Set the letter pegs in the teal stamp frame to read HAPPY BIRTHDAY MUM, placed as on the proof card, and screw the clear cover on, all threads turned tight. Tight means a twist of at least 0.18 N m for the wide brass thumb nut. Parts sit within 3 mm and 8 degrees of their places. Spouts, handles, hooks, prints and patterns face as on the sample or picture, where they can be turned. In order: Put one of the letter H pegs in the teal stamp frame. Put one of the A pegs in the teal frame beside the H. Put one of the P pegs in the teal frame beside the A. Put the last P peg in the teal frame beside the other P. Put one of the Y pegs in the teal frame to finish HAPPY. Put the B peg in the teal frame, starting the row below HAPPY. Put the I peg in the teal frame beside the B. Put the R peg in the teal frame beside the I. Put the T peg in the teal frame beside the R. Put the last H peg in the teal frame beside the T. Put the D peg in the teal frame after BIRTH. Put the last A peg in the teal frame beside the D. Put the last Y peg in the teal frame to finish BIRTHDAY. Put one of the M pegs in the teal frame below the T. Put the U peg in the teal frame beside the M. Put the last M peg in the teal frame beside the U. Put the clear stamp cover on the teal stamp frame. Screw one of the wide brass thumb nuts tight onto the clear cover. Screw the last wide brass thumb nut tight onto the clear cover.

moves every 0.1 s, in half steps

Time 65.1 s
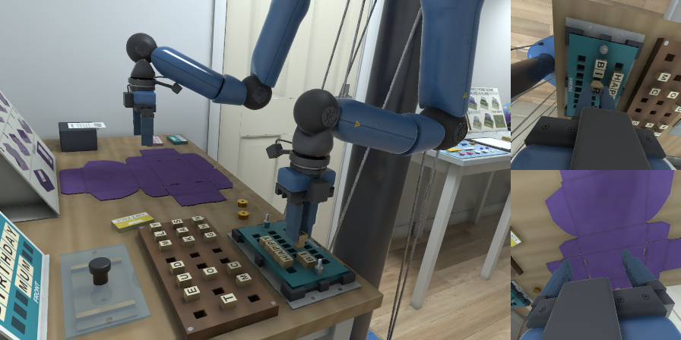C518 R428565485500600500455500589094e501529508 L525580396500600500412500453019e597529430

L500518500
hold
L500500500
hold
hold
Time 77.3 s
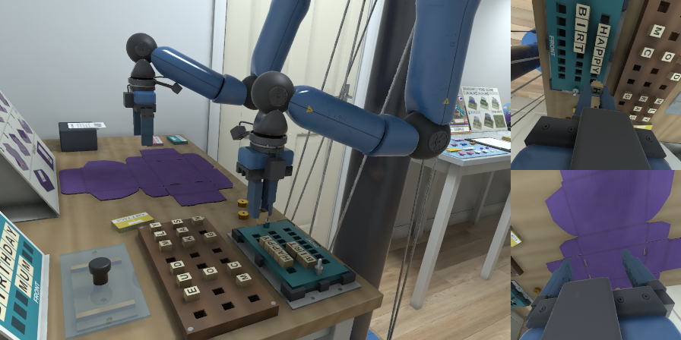C518 R428565485500600500455500589094e501529508 L509576406500600500412500453019e584532420

L576504484
L557508489
L535518492
L518528496
L506532499
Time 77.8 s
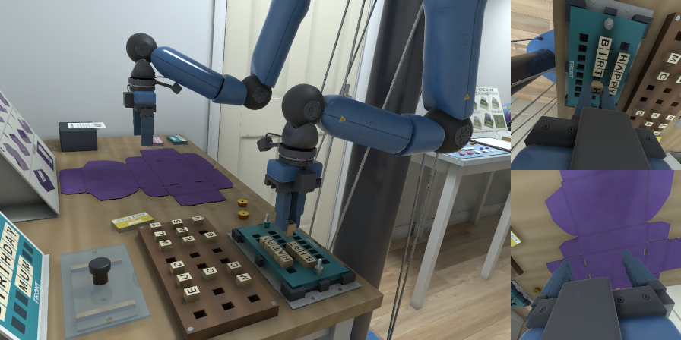C518 R428565485500600500455500589094e501529508 L520580404500600500412500453019e597529425

L500530500
L500518500
hold
hold
L500498500
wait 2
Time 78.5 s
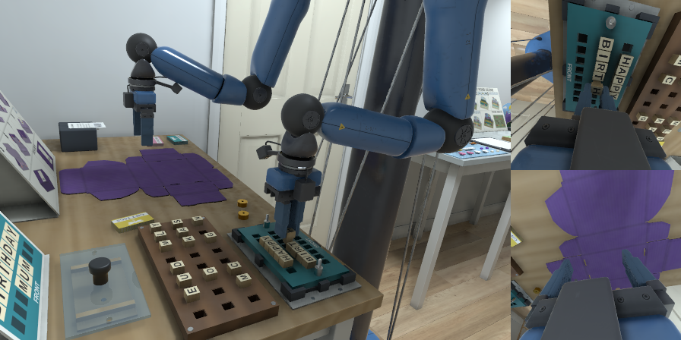C518 R428565485500600500455500589094e501529508 L520584404500600500412500453019e597529425

L498510500
L498520500
L498522500
L500520500500500500510
L500512500
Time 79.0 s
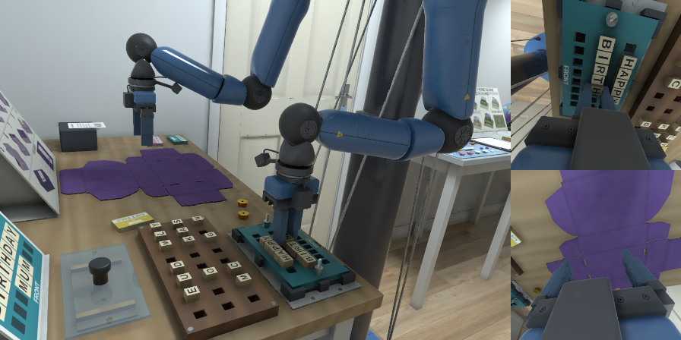C518 R428565485500600500455500589094e501529508 L520588404500600500412500453019e597529425

hold
hold
hold
hold
hold
hold
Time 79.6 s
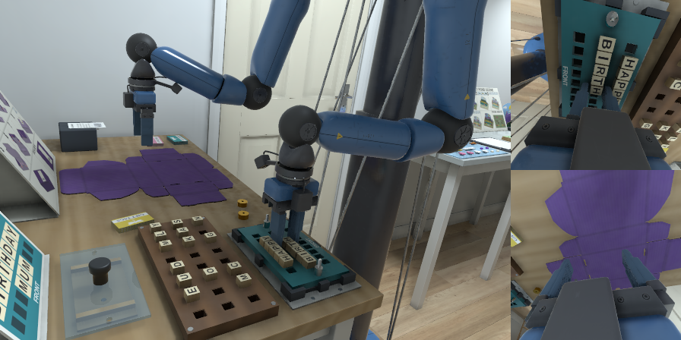C518 R428565485500600500455500589094e501529508 L520589404500600500412500453029e597529425

L500478500
L496456499
L474452488
L448458473
L425474460500500500500
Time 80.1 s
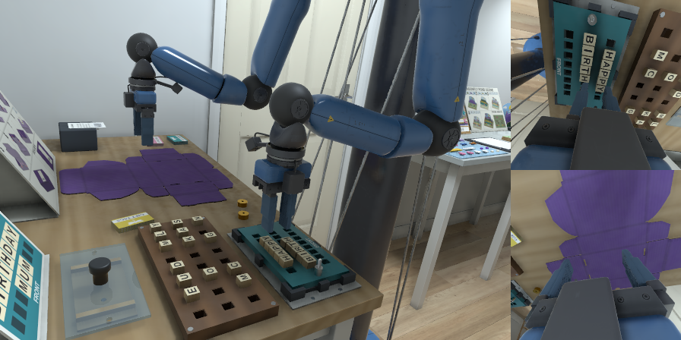C518 R428565485500600500455500589094e501529508 L514579401500600500412500453029e590531424

L409492454
L405500453
L407500452
L408498452
L408498452
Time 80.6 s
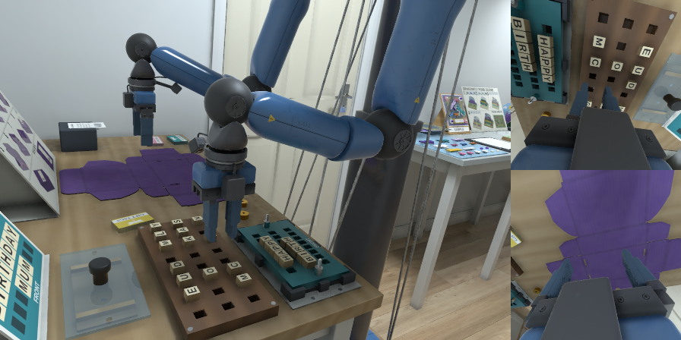C518 R428565485500600500455500589094e501529508 L486578387501600500412501453029e563532415

L414498457
L425502462
L448510473
L472520486
L490528494
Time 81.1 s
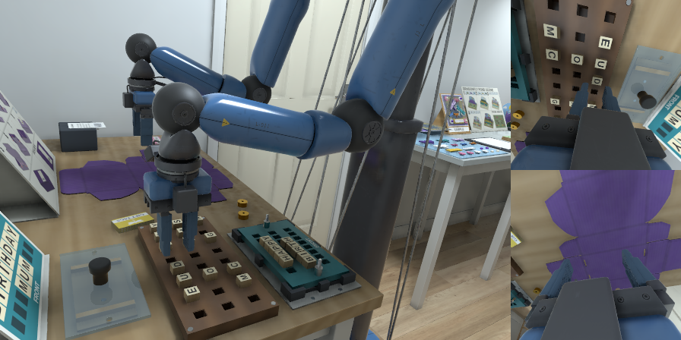C518 R428565485500600500455500589094e501529508 L472581379501600500412501453029e546528408

L500528498
L502516501
hold
L500500500
hold
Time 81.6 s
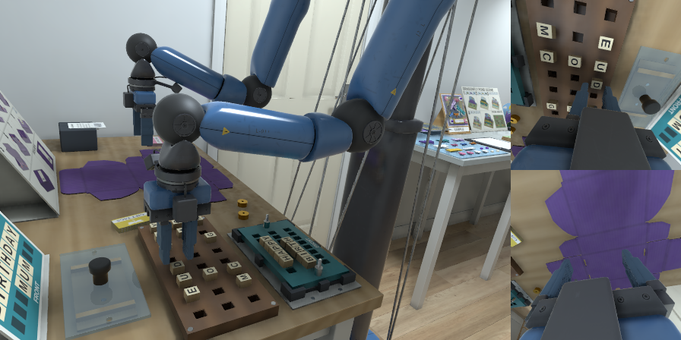C518 R428565485500600500455500589094e501529508 L472585379500600500412500453029e546528408

L500502500
L500508500
L502516500
L502520500
L500520500
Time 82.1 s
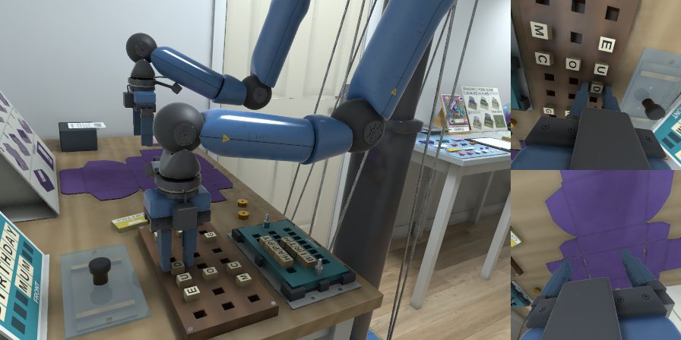C518 R428565485500600500455500589094e501529508 L472589379500600500412500453029e546528408

L500512500
hold
hold
L500500502500500500471
hold
hold
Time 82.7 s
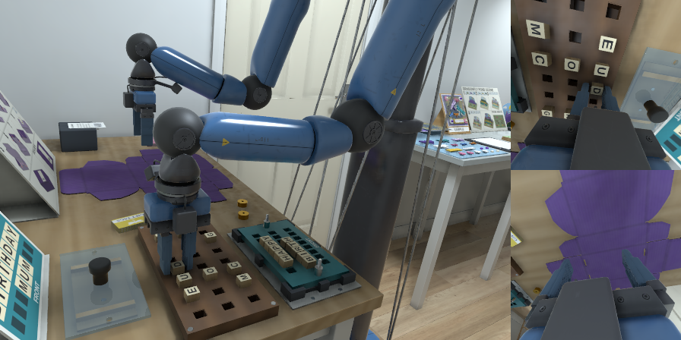C518 R428565485500600500455500589094e501529508 L472590379500600500412500453027e546528408

hold
hold
hold
L500496500
L500478500
L502458500
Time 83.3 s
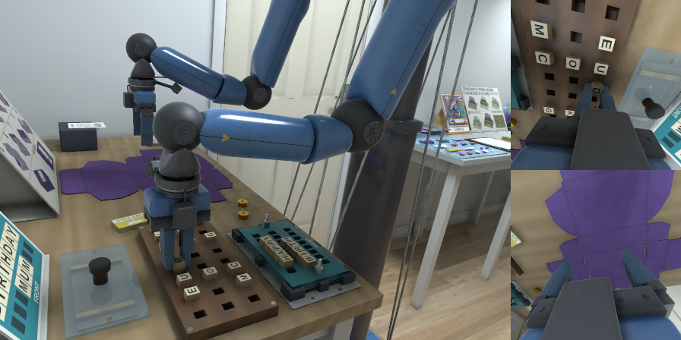C518 R428565485500600500455500589094e501529508 L472588379500600500412500453019e546528408

L512442505
L526436514
L551456531
L575482548
L587496554
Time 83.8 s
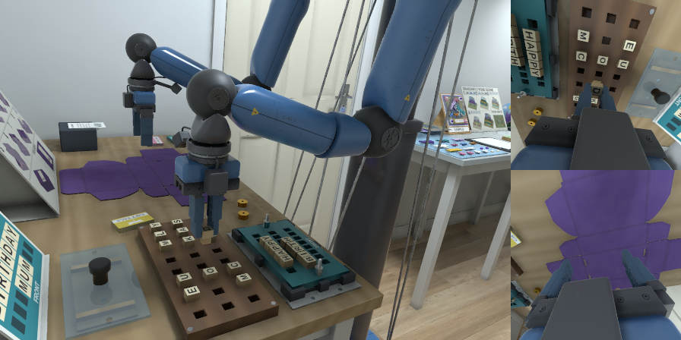C518 R428565485500600500455500589094e501529508 L484576387500600500412500453019e556531412

L587500554
L587502555
L587502554
L586500552
L582500551
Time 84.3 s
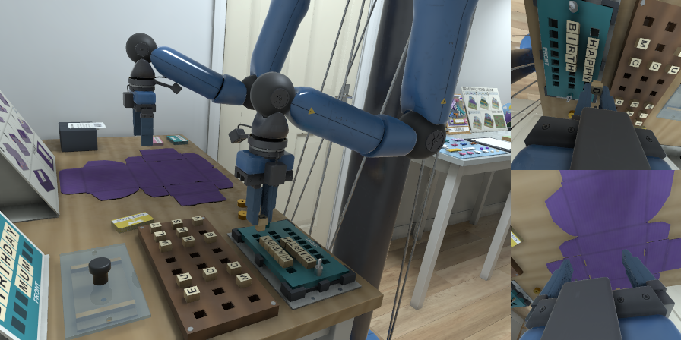C518 R428565485500600500455500589094e501529508 L508576402500600500412500453019e582532421

L568504544
L551508531
L529518518
L514528509
L505532503
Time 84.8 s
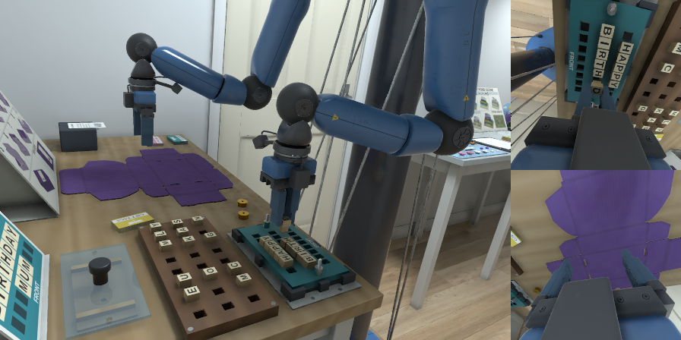C518 R428565485500600500455500589094e501529508 L518580408500600500412500453019e596529423

L500530502
L500518500
hold
hold
hold
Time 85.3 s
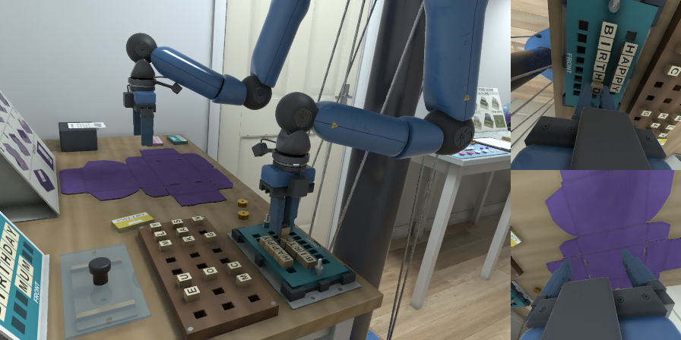C518 R428565485500600500455500589094e501529508 L518584408500600500412500453019e596529423

L500510502
L500518502
L500522500
L500522500500500500510
hold
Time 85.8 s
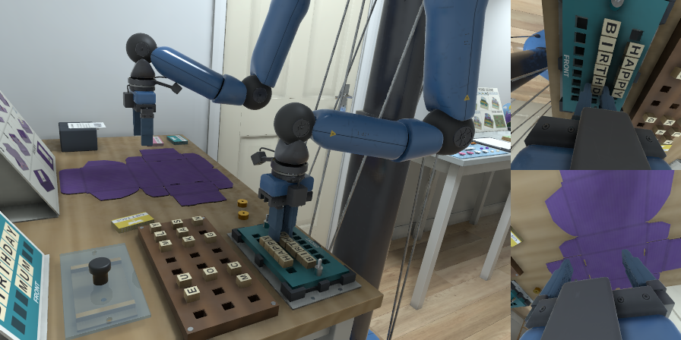C518 R428565485500600500455500589094e501529508 L518589408500600500412500453019e596529423

L500504500
L500500500
hold
hold
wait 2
L500480500
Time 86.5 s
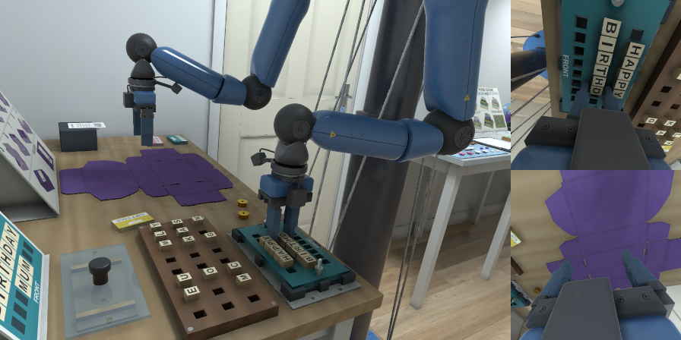C518 R428565485500600500455500589094e501529508 L518589408500600500412500453029e596529423

L496460501
L476452502
L451456499
L424472499
L405492500
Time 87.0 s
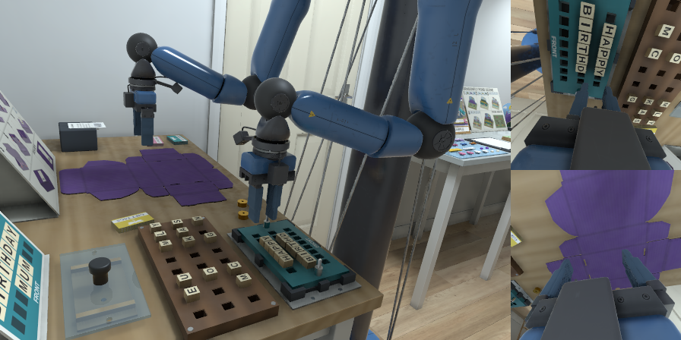C518 R428565485500600500455500589094e501529508 L505578408500600500412500453029e586532421

L399498499
L401498499
L402498501
L404500502
L414500500
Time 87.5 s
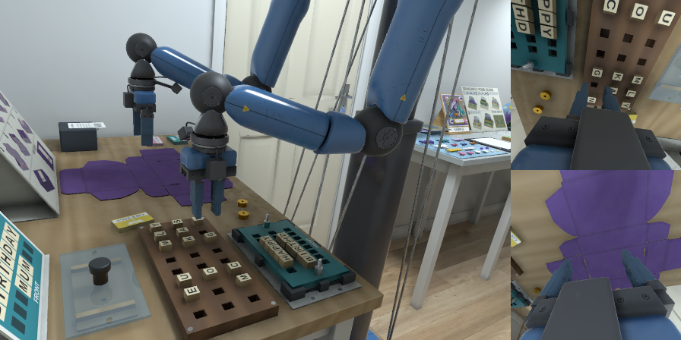C518 R428565485500600500455500589094e501529508 L481578408501600500412501453029e559531417

L428502499
L451510499
L474522502
L492528502
L500526500
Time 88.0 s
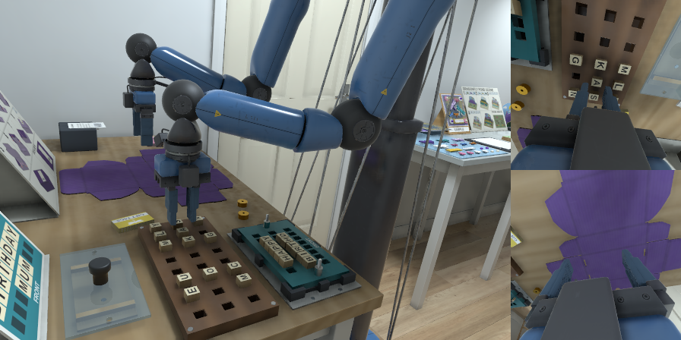C518 R428565485500600500455500589094e501529508 L469583408501600500412501453029e548529416

L502514500
L500504500
hold
hold
L500508500
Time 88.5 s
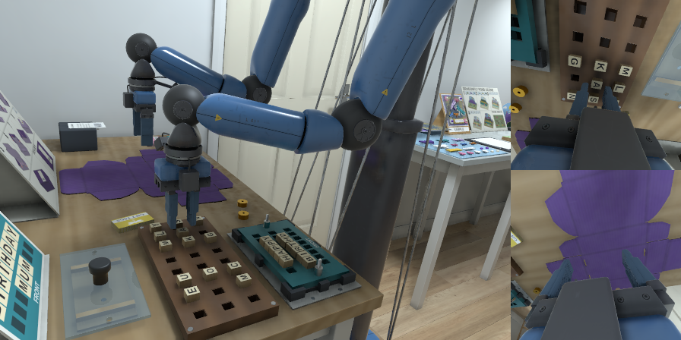C518 R428565485500600500455500589094e501529508 L469585408500600500412500453029e548529416

L502518500
L502522500
L501520498
L500510498
hold
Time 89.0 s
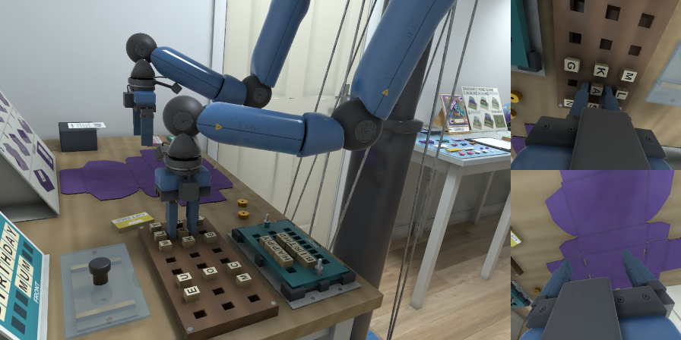C518 R428565485500600500455500589094e501529508 L469590408500600500412500453029e548529416

hold
L500500500500500500471
hold
hold
hold
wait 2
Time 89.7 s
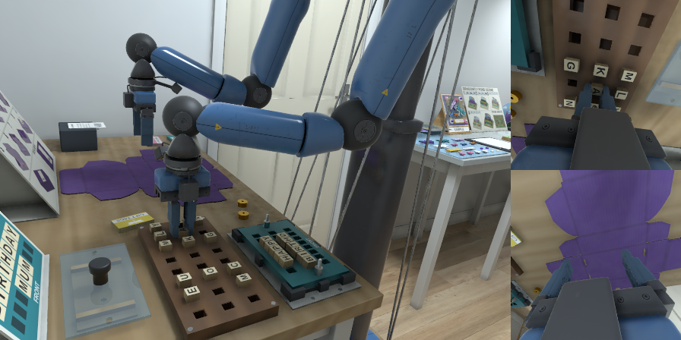C518 R428565485500600500455500589094e501529508 L469590408500600500412500453019e548529416

L500486502
L500466502
L511448502
L525436502
L550446503500500500500
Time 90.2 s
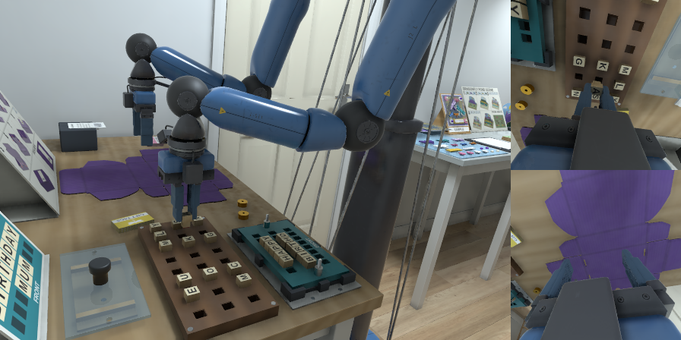C518 R428565485500600500455500589094e501529508 L471579408500600500412500453019e550530416

L581474505
L601494509
L607500510
L607500510
L607502508
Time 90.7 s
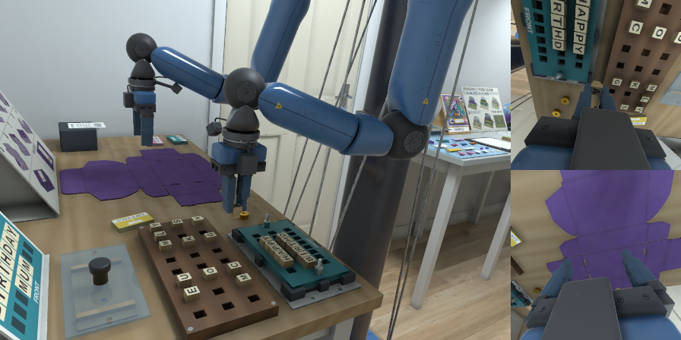C518 R428565485500600500455500589094e501529508 L497575410500600500412499453019e575533419

L596502506
L578504506
L555512506
L531524503
L513532501
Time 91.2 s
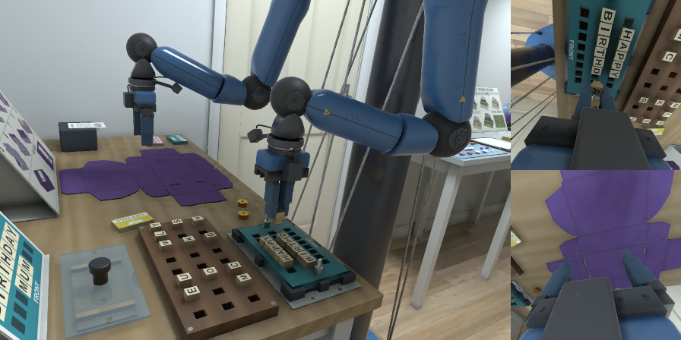C518 R428565485500600500455500589094e501529508 L516578412500600500412500453019e594530421

L504534499
L500524500
L500510500
hold
hold
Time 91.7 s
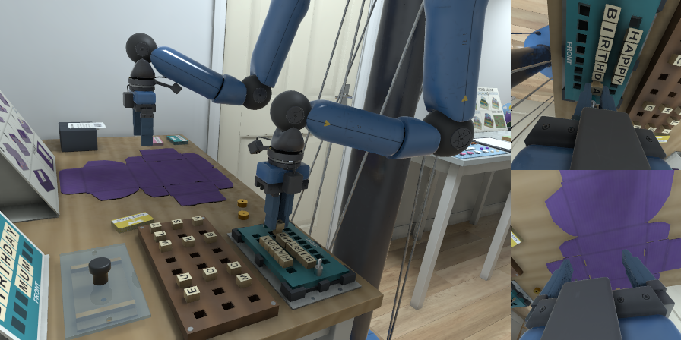C518 R428565485500600500455500589094e501529508 L516584412500600500412500453019e595530421

L500510502
L500520502
L500522500
L500520500500500500510
L500514500
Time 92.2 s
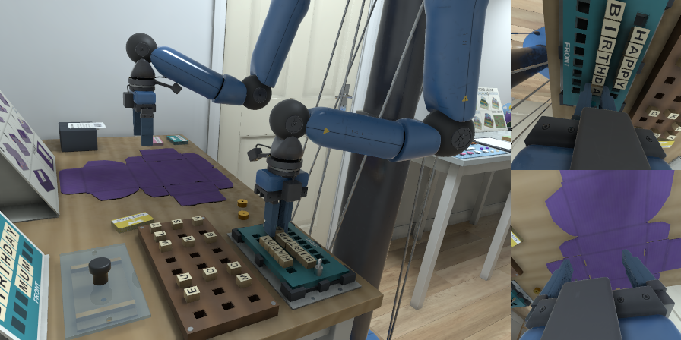C518 R428565485500600500455500589094e501529508 L516588412500600500412500453019e595530421

hold
hold
hold
hold
L500478500
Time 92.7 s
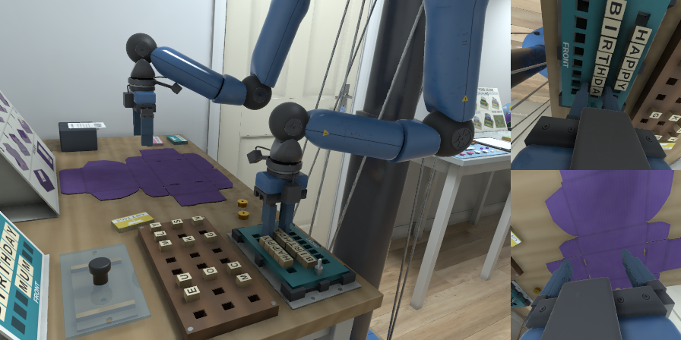C518 R428565485500600500455500589094e501529508 L516588412500600500412500453029e595530421

L496458501
L473452500
L449456500
L424472499
L405492498
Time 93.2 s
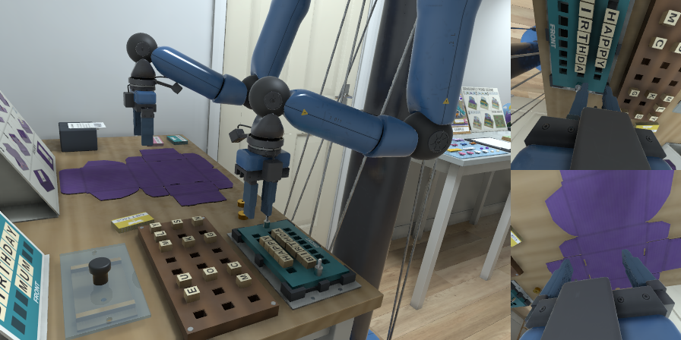C518 R428565485500600500455500589094e501529508 L506578412500600500412500453029e584532420

L399500497
L399500499
L401498499
L401498499
L401498499
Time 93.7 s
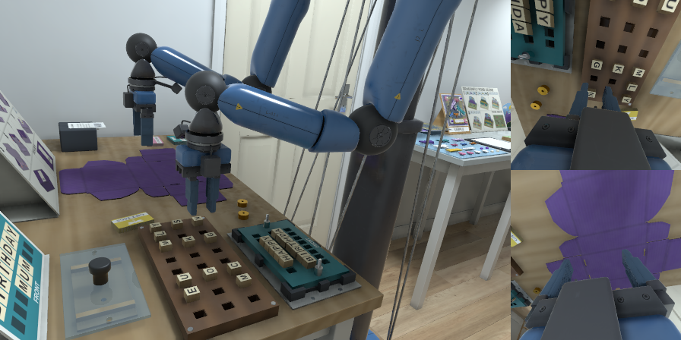C518 R428565485500600500455500589094e501529508 L475578411501600500412501453029e556531417

L401498499
L411500498
L428502499
L452510499
L475520500
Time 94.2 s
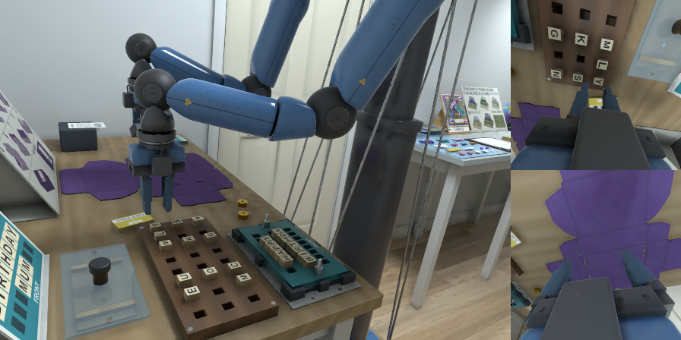C518 R428565485500600500455500589094e501529508 L455580411501600500412501453029e535525416

L492528500
L498526500
L500516500
hold
hold
hold
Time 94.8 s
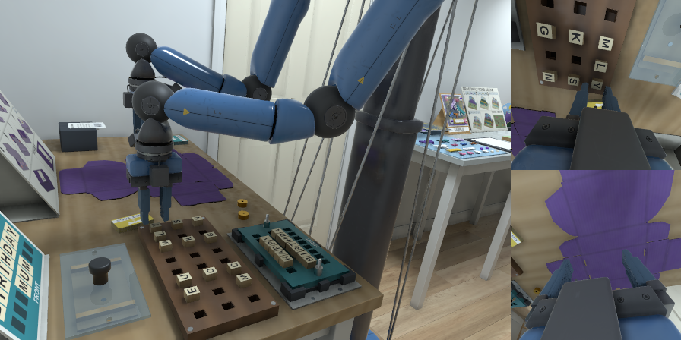C518 R428565485500600500455500589094e501529508 L455585411500600500412500453029e534524416

L500508500
L502518500
L502520500
L500518500
L500510500
